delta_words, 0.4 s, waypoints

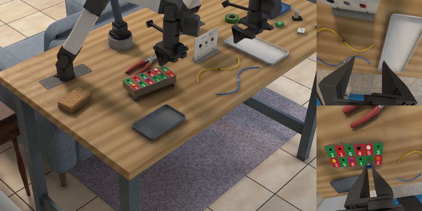R 23 1025 1594, 0 100 1, 75 -1 67, 12. L 333 1021 1770, -2 100 1, 76 1 65, 75. Camera 1990, 1 61 79, 100 -1 0

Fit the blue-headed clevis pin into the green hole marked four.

R right 1 down 8 tipleft 1 close 10 L right 0
